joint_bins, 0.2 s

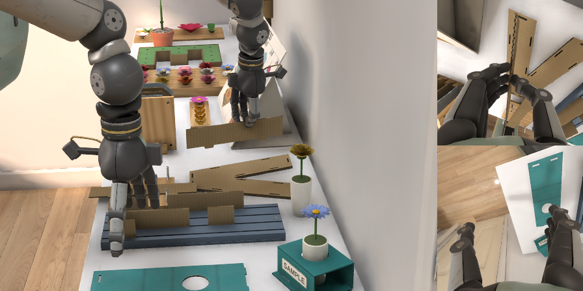R joints -36 135 21 115 -53 22 54, 475 -361 225, 0 0 -100, 0 100 0, 126, tips 0 -75 145, 23 74 147, 0 74 147, -23 74 147. L joints 107 33 -131 81 -70 16 -108, 581 334 133, -8 14 -99, 45 -88 -16, 0, tips 0 8 145, 23 -7 147, 0 -7 147, -23 -7 147. Torso joints 754. Camera 776 -1331 771, -15 91 -39, 99 15 -3

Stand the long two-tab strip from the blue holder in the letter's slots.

128 128 128 128 128 128 128 255 128 128 128 128 128 128 128 128 128 128 128 128 124 135 123 120 132 126 119 0 128 128 128 128 128 128 128 128 128 128 128 128 128
